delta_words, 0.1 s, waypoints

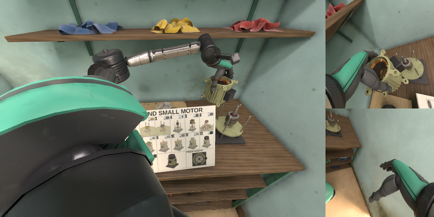R 420 107 -261, 0 100 0, 76 0 66, 96, tips 15 -12 123, 21 106 124, 4 106 125, -13 107 122, -28 104 102. L 273 265 506, 14 99 8, -84 16 -52, 96, tips 21 9 123, 23 -111 121, 2 -109 125, -14 -106 121, -28 -103 103. Base. Head 57 39. Camera 588, 0 63 77, 100 1 0

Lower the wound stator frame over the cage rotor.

R left 1 near 3 tipaway 0 L right 40 up 20 near 20 cw 14 close 6t497455499i498527506m502519501r502509502l500501500 B500500500 E496500
